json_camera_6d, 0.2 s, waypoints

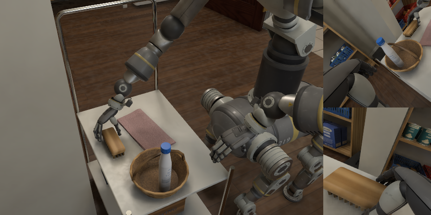R -210 115 1244, 16 94 30, -91 26 -33, 70, tips 13 0 106, 18 82 106, 4 84 106, -11 84 102, -24 83 88. L 199 134 919, -2 77 64, 98 -12 18, 81, tips 13 10 103, 18 -89 104, 3 -90 105, -11 -90 102, -24 -88 86. Camera 1366, 2 -77 -64
{"right": {"position": [-0.210, 0.115, 1.244], "rotation": [0.392, 0.222, -0.893, -0.906, 0.261, -0.333], "gripper": 0.070, "thumb": [0.013, 0.000, 0.106], "index": [0.018, 0.082, 0.106], "middle": [0.004, 0.084, 0.106], "ring": [-0.011, 0.084, 0.102], "little": [-0.024, 0.083, 0.088]}, "left": {"position": [0.199, 0.134, 0.919], "rotation": [-0.215, -0.629, 0.747, 0.976, -0.124, 0.177], "gripper": 0.081, "thumb": [0.013, 0.010, 0.103], "index": [0.018, -0.089, 0.104], "middle": [0.003, -0.090, 0.105], "ring": [-0.011, -0.090, 0.102], "little": [-0.024, -0.088, 0.086]}}

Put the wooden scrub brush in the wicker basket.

{"right": {"position": [-0.210, 0.115, 1.244], "rotation": [0.391, 0.223, -0.893, -0.907, 0.259, -0.332], "gripper": 0.072, "thumb": [0.013, -0.001, 0.105], "index": [0.018, 0.082, 0.105], "middle": [0.004, 0.081, 0.105], "ring": [-0.011, 0.080, 0.102], "little": [-0.023, 0.083, 0.089]}, "left": {"position": [0.199, 0.134, 0.919], "rotation": [-0.215, -0.629, 0.747, 0.976, -0.124, 0.177], "gripper": 0.081, "thumb": [0.013, 0.010, 0.103], "index": [0.018, -0.089, 0.104], "middle": [0.003, -0.090, 0.105], "ring": [-0.011, -0.090, 0.102], "little": [-0.024, -0.088, 0.086]}}
